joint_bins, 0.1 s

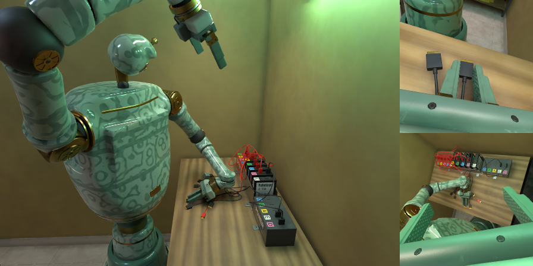R joints 145 25 -87 86 -65 89 -5, 367 21 690, 11 62 -78, 80 -52 -29, 110. L joints 4 47 -38 90 133 -120 94, 145 250 14, -72 -51 -47, -58 82 0, 21. Torso joints 365. Base. Camera 645 -542 700, -46 82 -34, 88 48 -2

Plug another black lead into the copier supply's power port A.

128 128 128 128 128 128 128 255 128 128 128 128 128 128 128 0 128 128 128 128
